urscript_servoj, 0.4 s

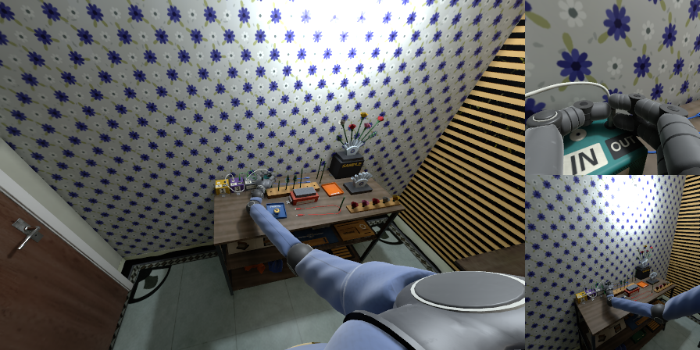R joints 31 7 -21 52 47 -9 108, 1089 -426 99, 81 -59 -6, -59 -81 0, 0, tips 0 -14 160, 15 4 160, -15 12 162. Torso joints 931. Base. Head -20 38. Camera 135 -33 899, 74 -27 -62, -34 -94 0
servoj([0.5464, 0.1243, -0.3588, 0.9056, 0.8224, -0.1595, 1.8936])
rq_move(255)
set_thumb([0.000, -0.014, 0.160])
set_index([0.015, 0.004, 0.160])
set_middle([-0.015, 0.012, 0.162])
set_torso([0.931])
set_base([0.000, 0.000, 0.0000])
set_head([-0.3516, 0.6665])

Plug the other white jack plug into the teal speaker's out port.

servoj([0.5510, 0.1187, -0.3528, 0.8825, 0.8149, -0.1525, 1.8984])
set_thumb([0.000, 0.011, 0.142])
set_index([0.015, -0.015, 0.148])
set_middle([-0.015, -0.009, 0.148])
set_torso([0.930])
